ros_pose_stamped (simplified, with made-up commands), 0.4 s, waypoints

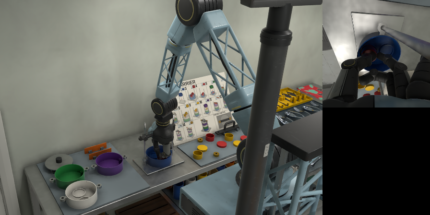R 620 2 51, 16 -6 -98, 99 -1 16, 0, tips 0 -12 175, 30 123 158, 0 10 178, -30 -26 119. Base. Camera -506 774 972, 74 -51 -45, -56 -83 2
pose: {position: {x: 0.6201, y: 0.0023, z: 0.0510}, orientation: {x: 0.711, y: 0.698, z: 0.038, w: 0.079}}
gripper: {position: 0.0000}
thumb: {thumb_x: 0.0000, thumb_y: -0.0117, thumb_z: 0.1752}
index: {index_x: 0.0303, index_y: 0.1230, index_z: 0.1585}
middle: {middle_x: 0.0000, middle_y: 0.0103, middle_z: 0.1778}
ring: {ring_x: -0.0303, ring_y: -0.0255, ring_z: 0.1194}
base: {forward: 0.0000, left: 0.0000, turn_left: 0.000}

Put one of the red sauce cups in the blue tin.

pose: {position: {x: 0.6204, y: 0.0026, z: 0.0476}, orientation: {x: 0.711, y: 0.698, z: 0.038, w: 0.079}}
thumb: {thumb_x: 0.0000, thumb_y: -0.0075, thumb_z: 0.1734}
index: {index_x: 0.0303, index_y: 0.1229, index_z: 0.1586}
middle: {middle_x: 0.0000, middle_y: 0.0051, middle_z: 0.1758}
ring: {ring_x: -0.0303, ring_y: -0.0254, ring_z: 0.1196}
base: {forward: 0.0001, left: 0.0000, turn_left: 0.000}
